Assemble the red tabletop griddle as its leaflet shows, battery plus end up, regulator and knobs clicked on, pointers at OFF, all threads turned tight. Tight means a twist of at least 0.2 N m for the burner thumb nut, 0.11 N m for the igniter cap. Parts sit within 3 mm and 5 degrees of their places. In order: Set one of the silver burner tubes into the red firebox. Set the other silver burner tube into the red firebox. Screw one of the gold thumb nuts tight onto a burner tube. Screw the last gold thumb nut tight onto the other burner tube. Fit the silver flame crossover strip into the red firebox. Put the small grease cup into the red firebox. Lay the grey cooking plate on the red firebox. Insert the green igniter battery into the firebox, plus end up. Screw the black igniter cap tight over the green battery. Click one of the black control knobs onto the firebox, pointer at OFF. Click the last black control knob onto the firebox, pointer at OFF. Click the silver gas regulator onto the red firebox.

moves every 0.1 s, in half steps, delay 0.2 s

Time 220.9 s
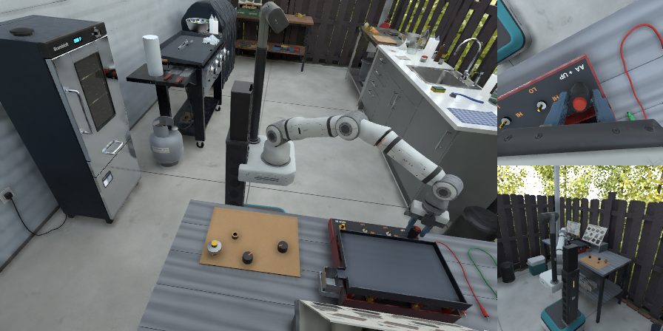C539 R672695399501600498596498472038e610624469

R502500501501382503500
R500500500501382503500
R500500500499382502500
R500500500500386500500
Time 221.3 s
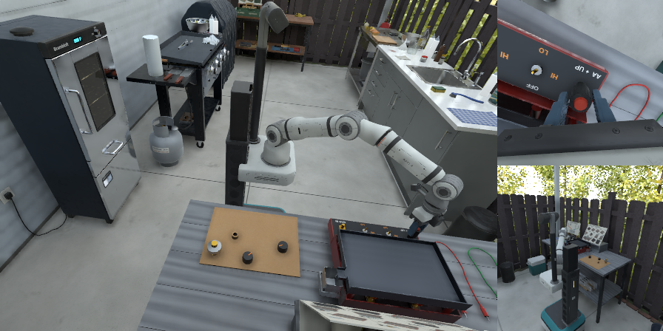C539 R672695399501600499582500557038e611625469

R500500500500406500500
R498500499499432502462
R500498500499464502500
R499498502500492500500
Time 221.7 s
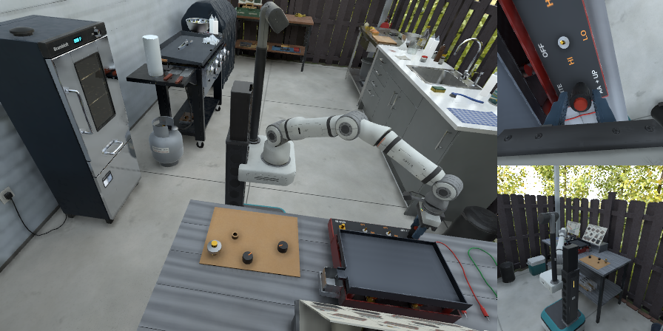C539 R672695399501600498526501597038e611624469

R500500500500524500500
R498500499500554500500
R498500499501584498500
R498500499501606498500
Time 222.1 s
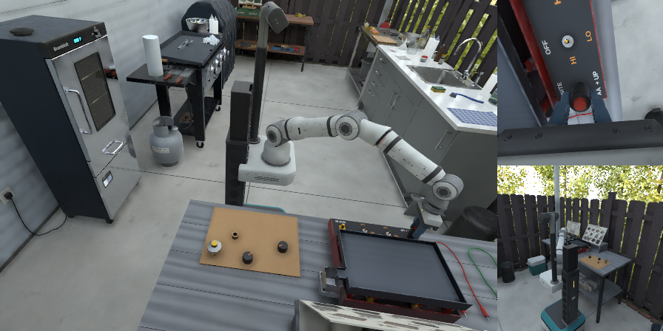C539 R673695399501600498533501594030e611624469

R498500499501616498500
R498500499501618498500
R498500499499618497500
R498500499499618497500
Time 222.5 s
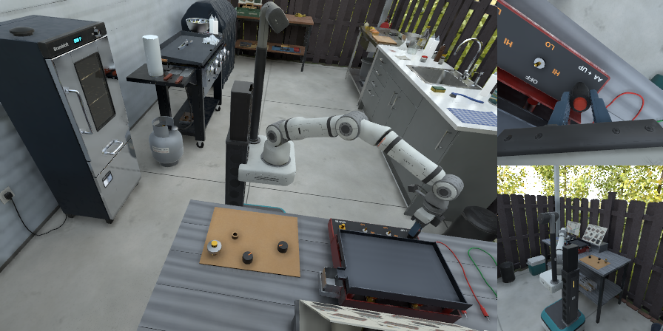C539 R673695399501600499590500543030e611625469

R498500499499618497500
R498500499499618497500
R498500499499618497500
R498500499499618497500
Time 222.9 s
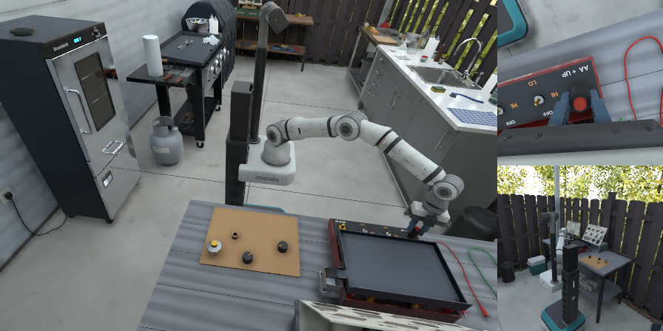C539 R672695399500600499590499457030e611625469

R498500499497618496500
R498500499497618496500
R498500499497618496500
R498500499497614496500
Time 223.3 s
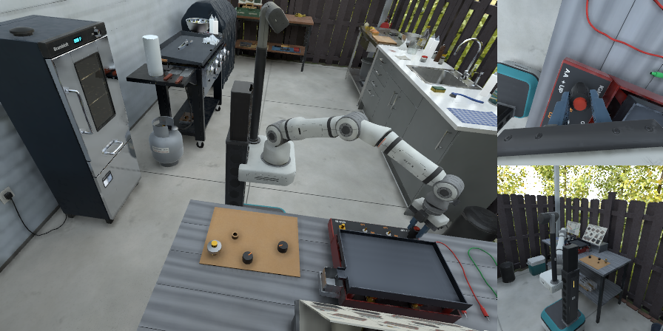C539 R673695399500600499513499401030e611625469

R498500499498594499500
R498500499498568499500
R498500499498538499500
hold
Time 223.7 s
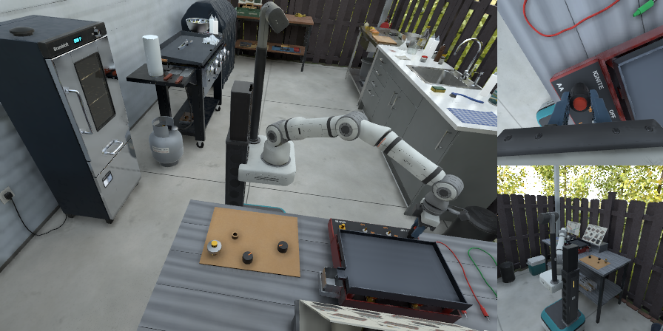C539 R673696399501600499450500413030e611625469

hold
hold
R498500499498498499510
R498500499498494499508
R498500499497474501500
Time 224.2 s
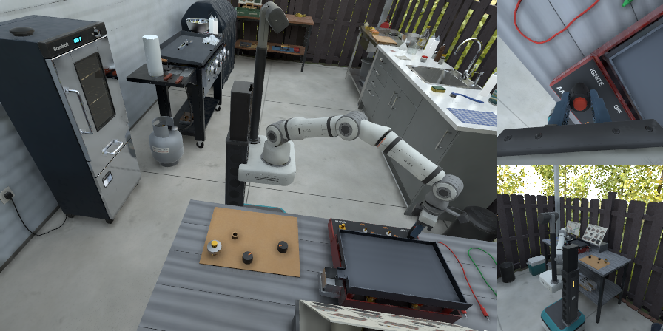C539 R673696399501600499441500419030e611625469

R498500499499446502500
R502498501499416502500
R500500500500394500500
R500500500500384500500
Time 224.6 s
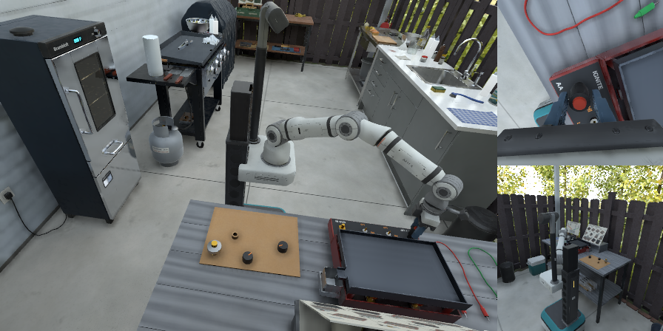C539 R672696399501600498475499403038e611625469

R498500499499382502500
R500500500499382502500
R500498500499384502500
R500498500501384503500
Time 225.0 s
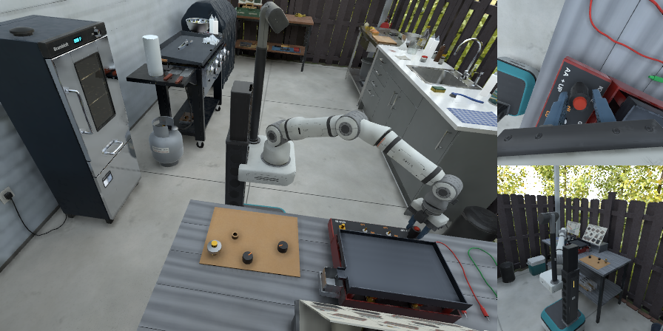C539 R672696399501600498559498419038e611624469

R500500500501382503500
R500500500500382500500
R500500500500382500500
R500498500499382502500
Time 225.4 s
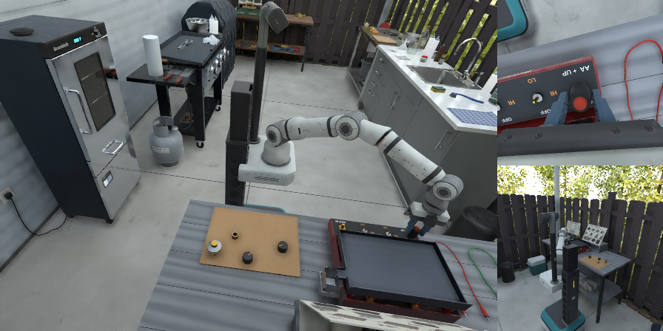C539 R672696399501600498600499494038e611624469

R500500500501382503500
R499500502501384503500
R500500500499384502500
R500500500499382502500
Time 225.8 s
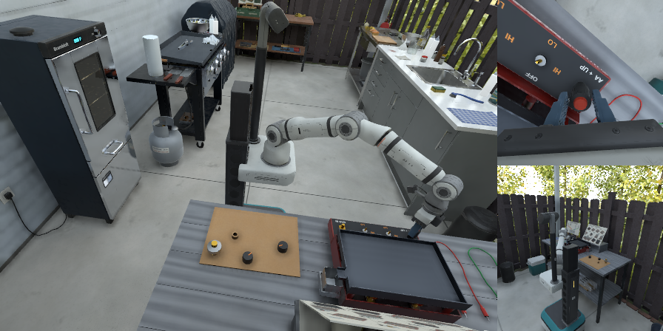C539 R672696399501600499568500574038e611625469

R500500500499386502500
R500500500500406500500
R500498500500432500462
R498500499500464500500
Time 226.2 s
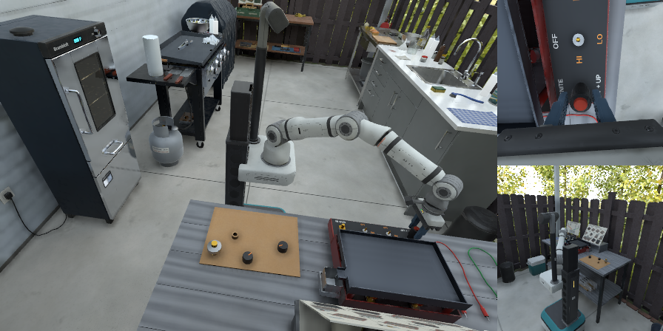C539 R673696399501600498500502600038e611625469

R500500500500494500500
R499500502500524500500
R500498500500550500500
R500500500500578500500
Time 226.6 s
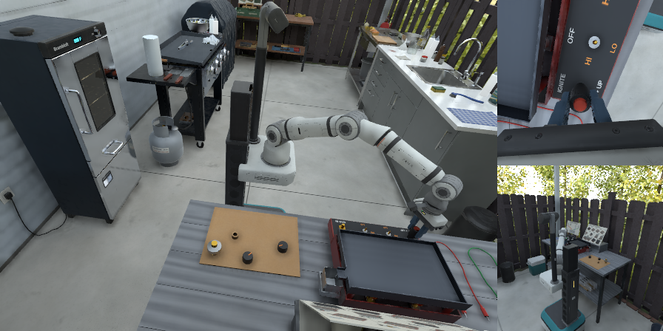C539 R672696399501600498481502598030e611624469

R500500500500602500500
R501500498501612498500
R501500498499614497500
R501498498499614497500
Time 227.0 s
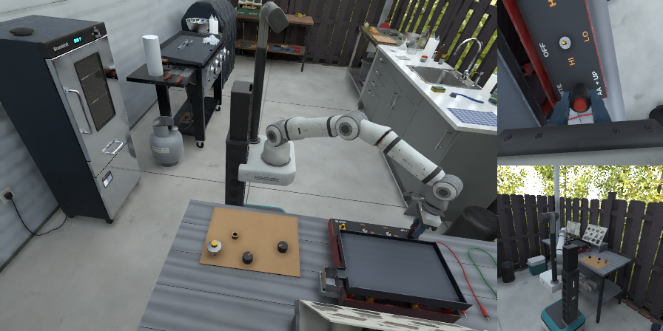C539 R672696399501600499543501590030e611625469

R501498498499614497500
R499498497499614497500
R499498497499614497500
R499498497499614497500
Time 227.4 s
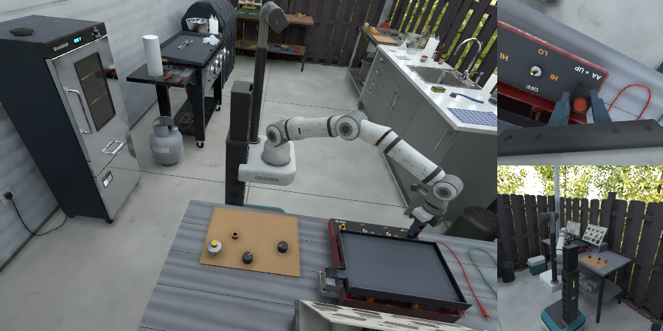C539 R672696399500600499596500527030e611625469

R499498497499614497500
R499498497497614496500
R499498497497614496500
R499498497497612496500
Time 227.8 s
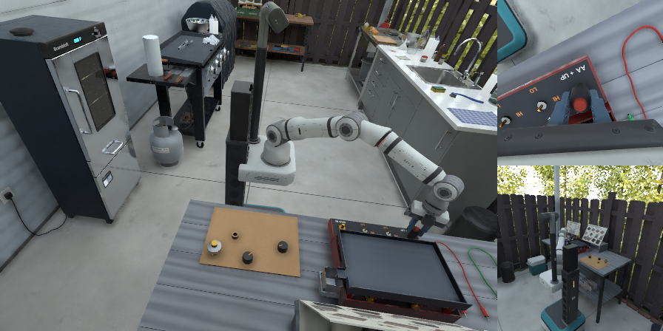C539 R673696399500600499583500445030e611625469

R498498499497610496500
R497498498497590496500
R497498498498568499500
R497498498498552499500
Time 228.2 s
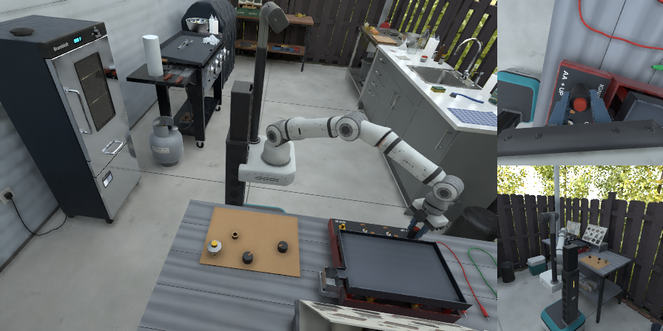C539 R673696399501600499510499401030e611625469

R497498498498540499500
R497498498498522499500
hold
R498498499
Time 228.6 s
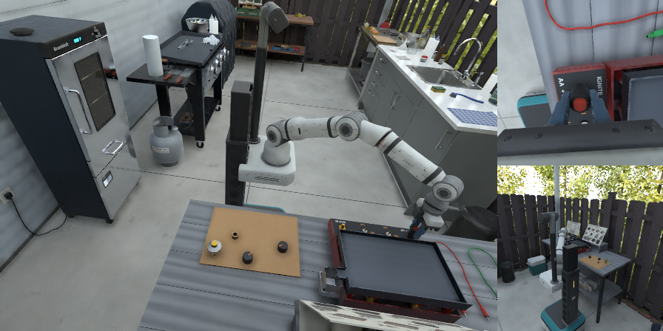C539 R673696399501600499482500402030e611625469

hold
R498498499498502499510
R498498499498502499508
hold
hold
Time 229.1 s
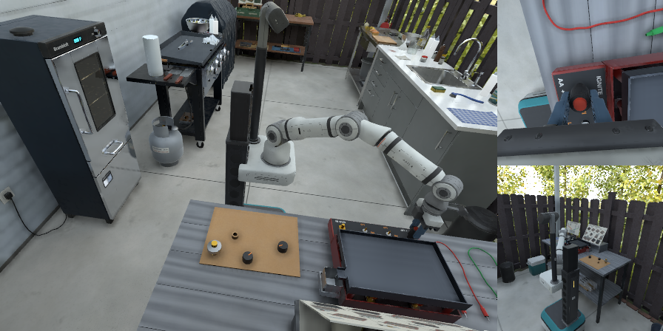C539 R673696399501600499481499402036e611625469

hold
R500492500
R500482500
R500466500
R498454499
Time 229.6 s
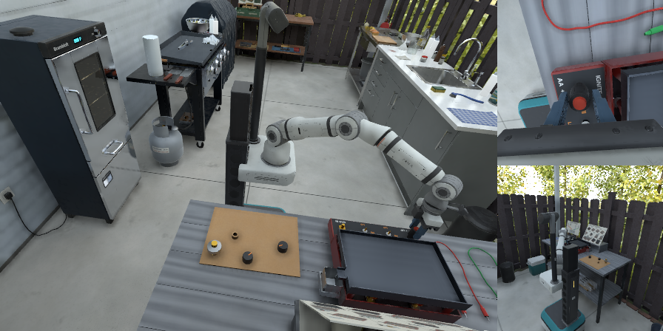C539 R672695399502600498481499402038e610624469

R488446500505500496500
R471448502508498491513
R451458502512498482500
R432472503517498473500
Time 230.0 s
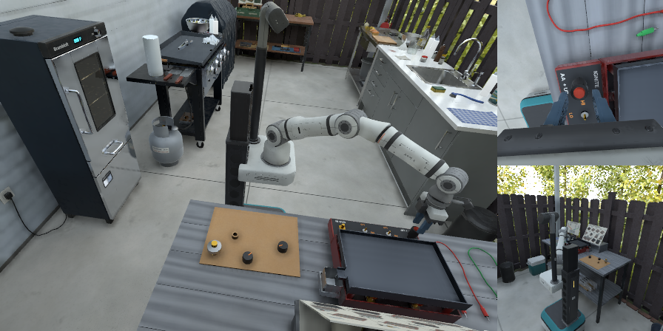C539 R671685399504600501481501402038e607620470

R416484503518502464500
R408488506515506460500
R405490506510512457500
R408494501505516459500
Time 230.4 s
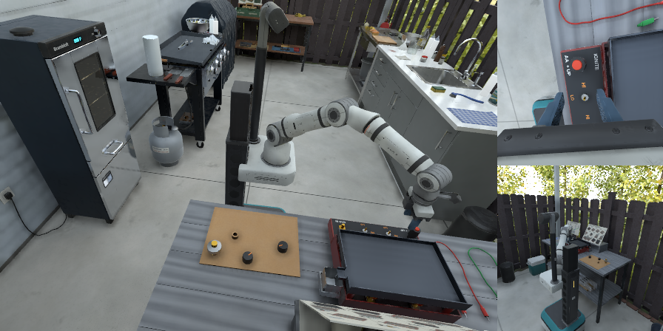C539 R655680400526596512483516403051e590606472

R405494497501520462500
R403494496495526463500
R403494494491530467500
R403494494488534473500
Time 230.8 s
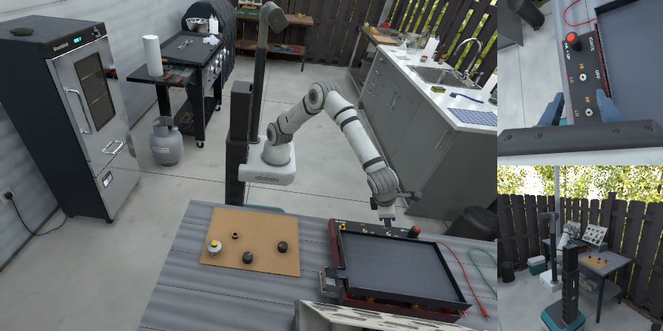C539 R634678399555583508477525406051e572595478

R402496491484536475500
R398496489481538480500
R397496488480542487500
R395496487480542491500
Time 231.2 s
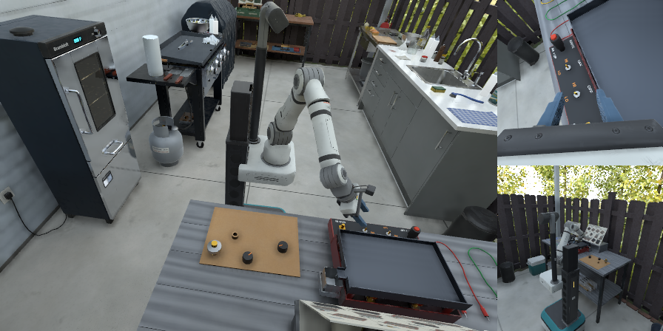C539 R615677398569571487460522411051e562589485

R392498488480542498500
R391500490481544501500
R393504491484542505500
R393514491488540509500
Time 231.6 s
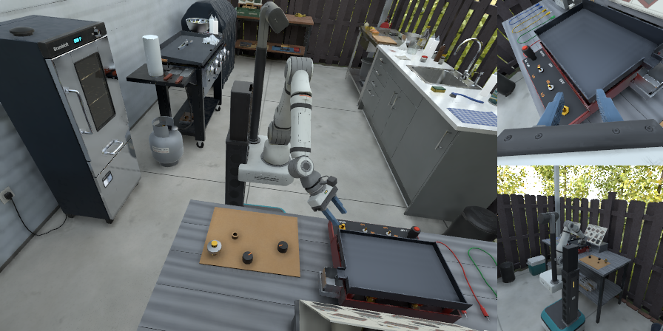C539 R592676395565561455436514425051e554584495

R399530492494538510500
R409548495500534512500
R420566496508530511500
R428578498511526509500
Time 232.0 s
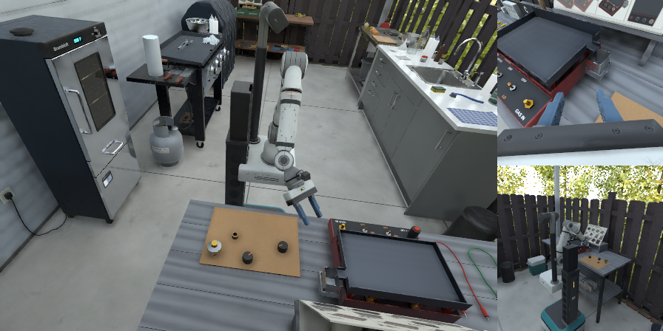C539 R568679394545559433415504447051e550582501

R438576500511520509500
R451568502512516507500
R467550502510512506500
R480530503507508504500
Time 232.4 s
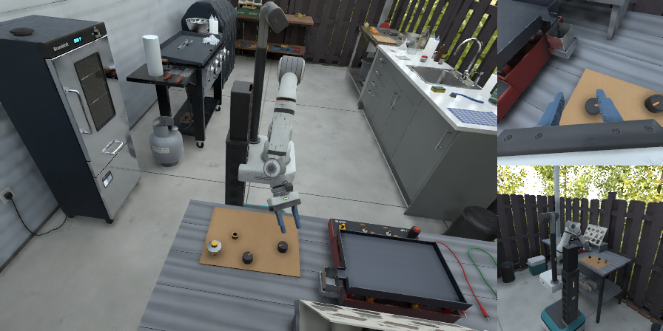C539 R551697393526567430406501466051e546586491

R492514502
hold
hold
hold
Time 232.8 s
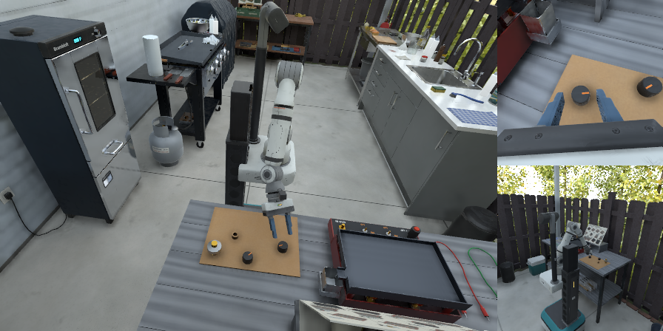C539 R547703394521570432405500470051e545587488

hold
R502504497
R502510492
R504518489
R506526485
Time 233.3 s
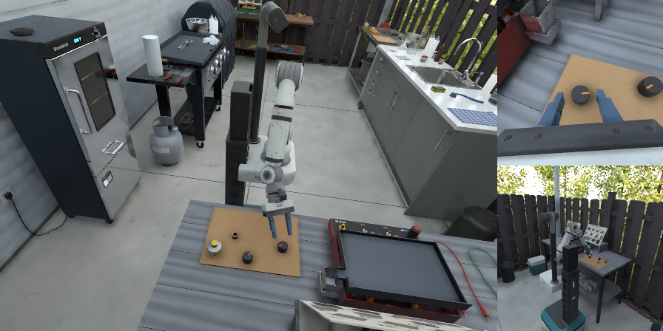C539 R547704393521570432405500470051e545588487

R506530485
R503530486
R502528488
R503526490
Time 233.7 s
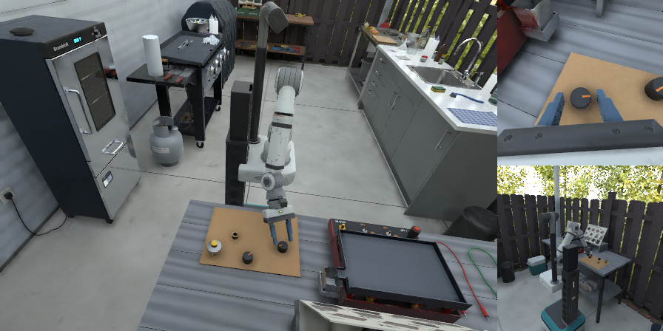C539 R548710390521570432405500470051e545592481

R503520495
R502512497
hold
hold
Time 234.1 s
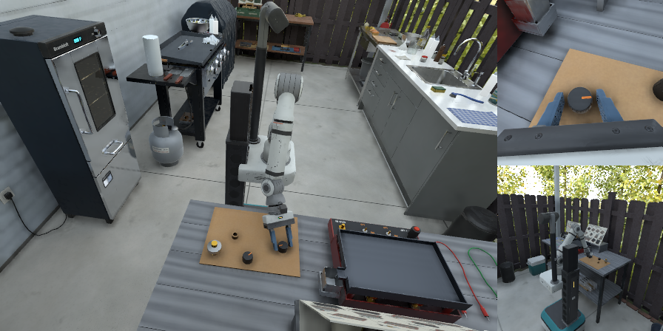C539 R549715389521570432405500470051e544594477

R500500500
hold
R500500500500500500460
R500500500500500500460
R500500500500500500460
R500500500500500500460
R500500500500500500462
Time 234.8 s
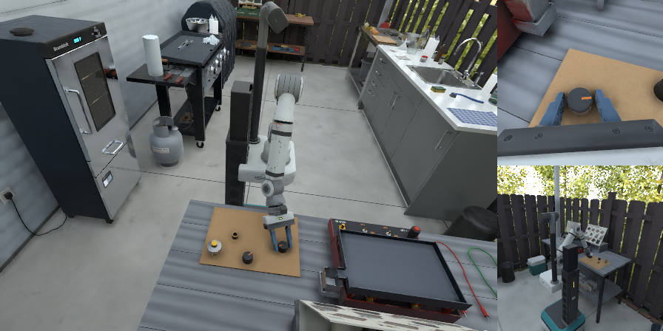C539 R549715388521570432405500470043e544595476

hold
R500498500
R500492500
R502482501
R507466499500498500500
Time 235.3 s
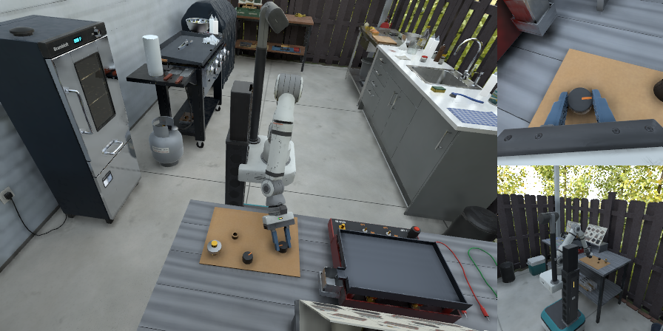C539 R549714388521570432405500470037e544594477

R516450500500494500500
R530432500498490499500
R540420502499488497500
R548412504501486498500
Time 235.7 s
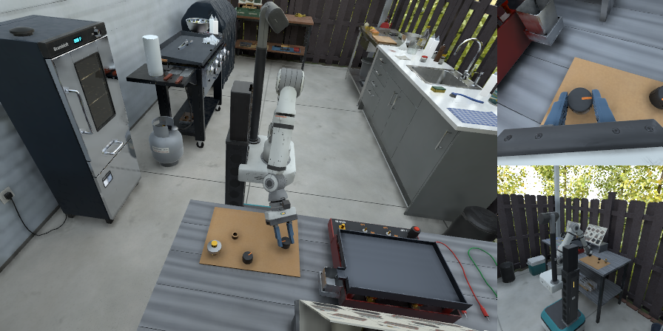C539 R551706388523570433405500467037e546591482

R554412505500482500500
R561418506500480500500
R567430508500480500500
R576450508500476500500
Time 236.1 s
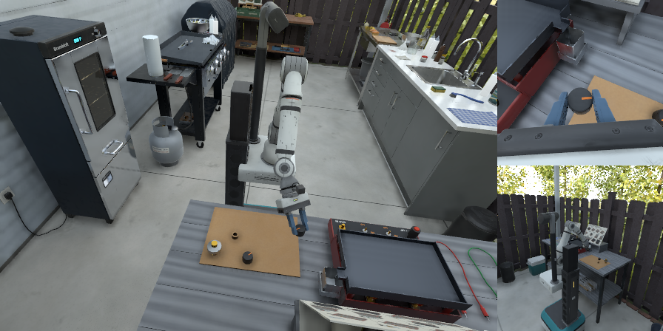C539 R562687389531570435410500457037e550584494

R585470511500472500500
R594486512500470500500
R601496513500468500500
R605498513500468500500
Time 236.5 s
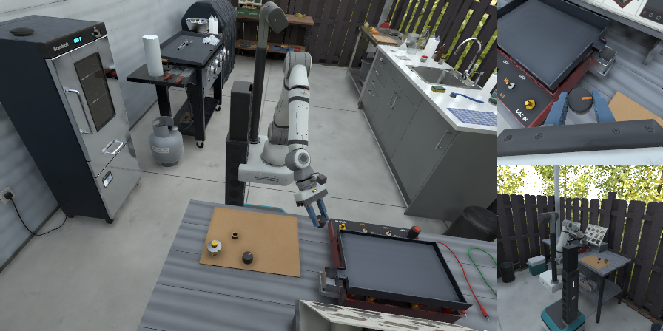C539 R580677391542570442419500441037e554582501

R605498513501468498500
R604500515501466498500
R602502514498466499500
R603500512498468499500
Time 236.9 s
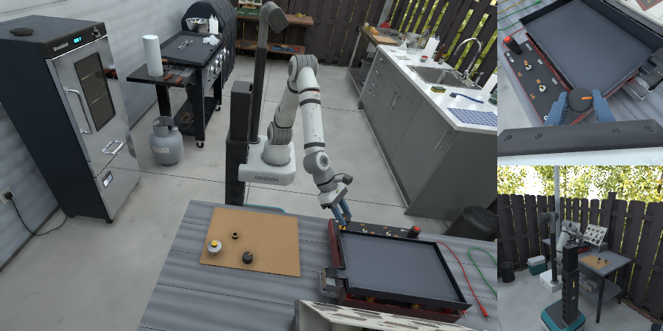C539 R605677395556570456439500421037e560584496

R602500514501468498500
R601504513501468498500
R600512514498468499500
R600522514498468499500
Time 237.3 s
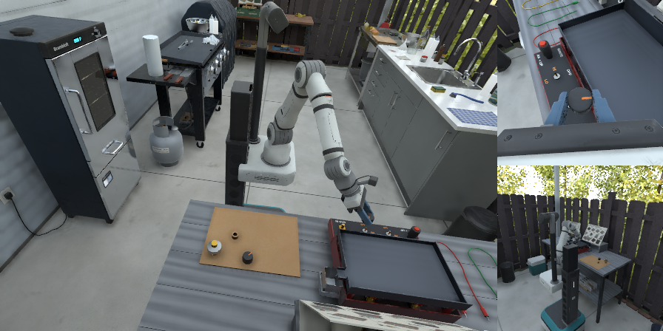C539 R628678398565570471460500409037e567587490

R593532513501470498500
R578542512501474498500
R560548511498480499500
R537546507498488499500
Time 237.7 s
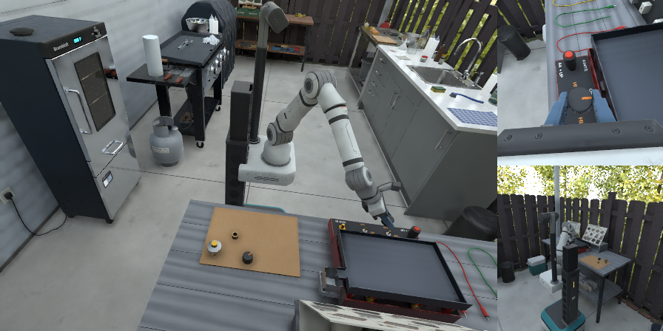C539 R648685401570570486481500402037e576594481

R519540504500494500500
R506528501
R502516501
R500508500
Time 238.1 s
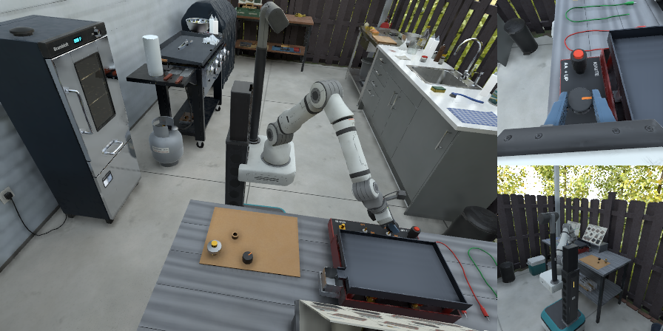C539 R654693402571570490487499401037e580598477

hold
hold
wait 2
R499502497501498498500
R499504497
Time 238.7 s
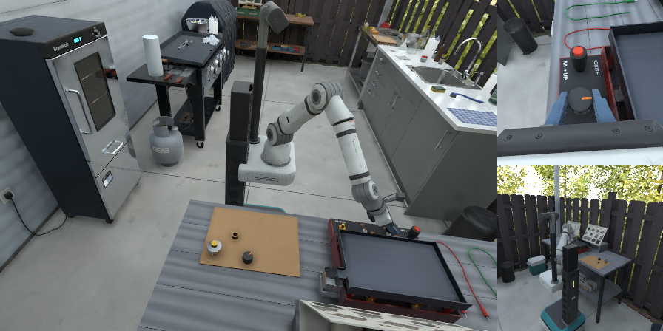C539 R654694402571570490487499401037e580599476

R499506497
R498504499
R498504499
R500506500
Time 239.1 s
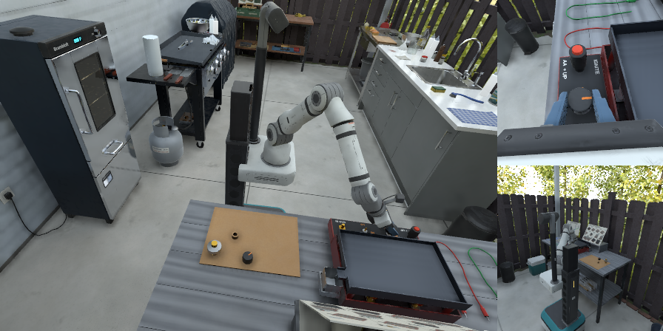C539 R654695401571569491488500401037e581600475

R500508500
R500510500
R500510500
R500510500
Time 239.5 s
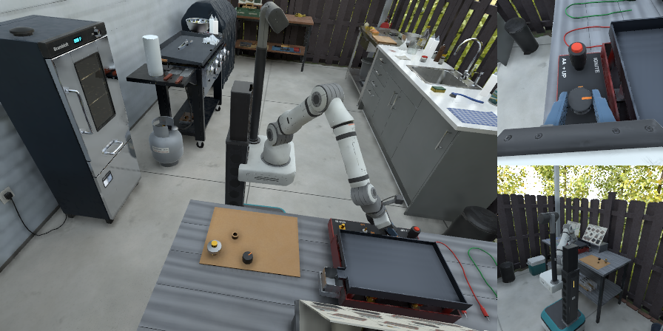C539 R653697401571569491488499401037e581600474

R500508500
R500508500
R500508500
R500506500
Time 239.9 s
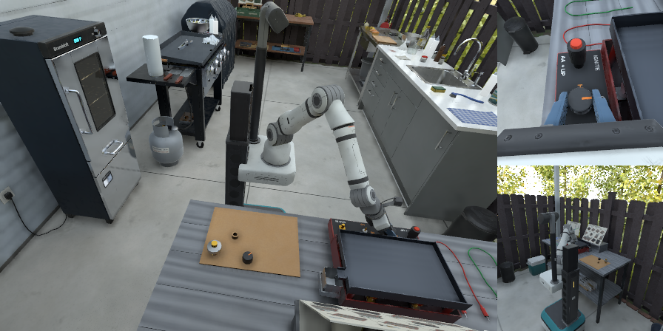C539 R654699401571570491488500401037e581601473

R500500500
hold
hold
hold
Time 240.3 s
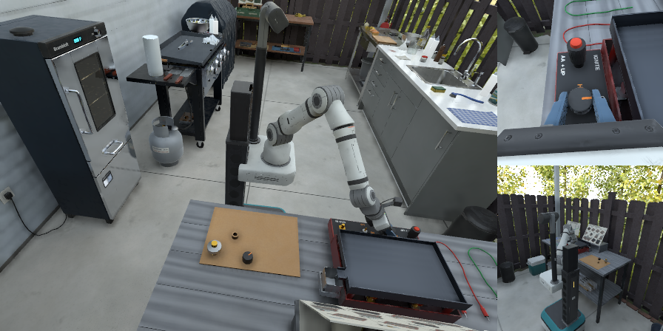C539 R654699401571569491488500401037e581601473

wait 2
R500502500
R500508500
R500512500
R500516500
R500518500
hold
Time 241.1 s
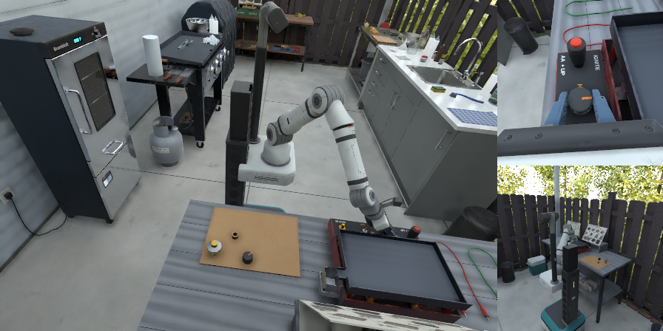C539 R653699401572569491488499401037e581601473

R500518500
hold
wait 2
R500504500
hold
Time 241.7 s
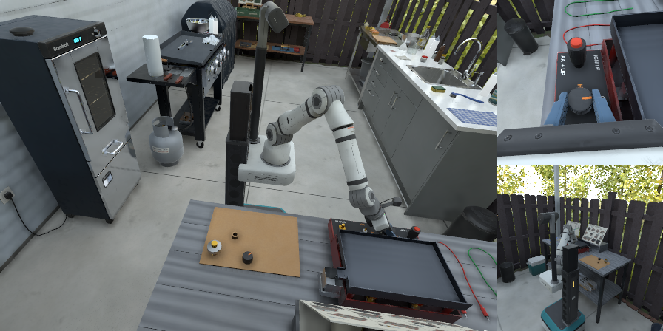C539 R654700401572569491488499401037e581602472

hold
R500502500
hold
hold
R500500500
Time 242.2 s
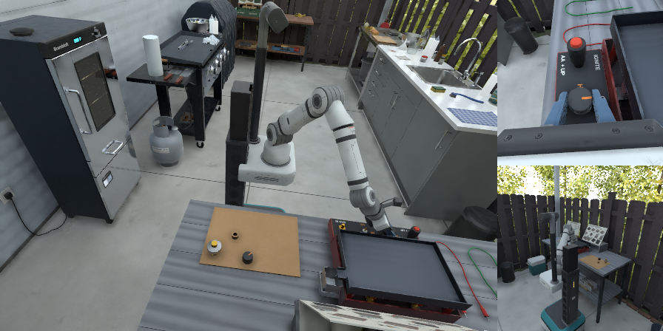C539 R654700401572569491488499401037e581601473

R500498500
hold
R500496500
hold
hold
R500500500
hold
hold
hold
R500500500500500500510
R500500500500500500508
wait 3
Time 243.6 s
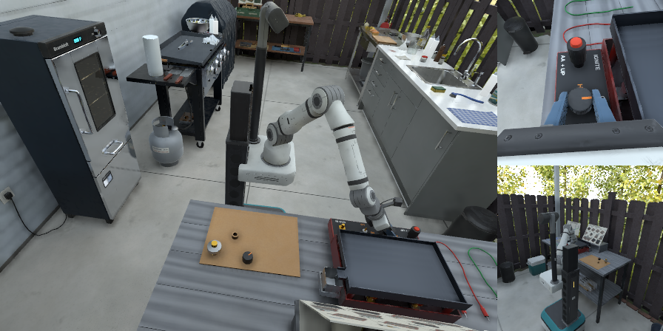C539 R654700401571569491488499401037e581601473

hold
R500496500
R500488500
R500474500
R500460500
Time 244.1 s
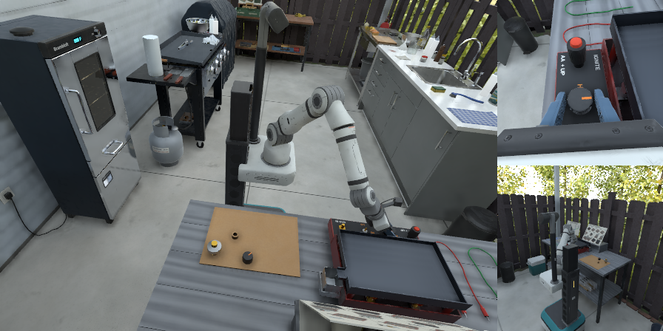C539 R654699401571569491488500401045e581601473

R497448498
R492440498497498501500
R480440495494494503506
R461444492484490507500
